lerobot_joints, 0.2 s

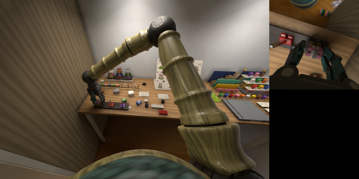R joints 120 8 52 100 -61 -56 94, 684 119 821, 0 0 -100, 35 94 0, 60. Torso joints 519. Base. Head -16 41. Camera 131 -24 1375, 72 -21 -66, -28 -96 0
{"j1.pos": 119.7, "j2.pos": 7.7, "j3.pos": 52.2, "j4.pos": 99.6, "j5.pos": -61.1, "j6.pos": -56.3, "j7.pos": 93.6, "grip.pos": 53, "t1.pos": 519.0, "forward.pos": 0.0, "left.pos": 0.0, "turn_left.pos": 0.0, "pan.pos": -16.4, "tilt.pos": 41.3}

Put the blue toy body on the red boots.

{"j1.pos": 121.1, "j2.pos": 8.1, "j3.pos": 52.7, "j4.pos": 99.9, "j5.pos": -59.8, "j6.pos": -57.2, "j7.pos": 93.0, "grip.pos": 53, "t1.pos": 519.1, "forward.pos": 0.0, "left.pos": 0.0, "turn_left.pos": 0.0, "pan.pos": -16.2, "tilt.pos": 41.3}
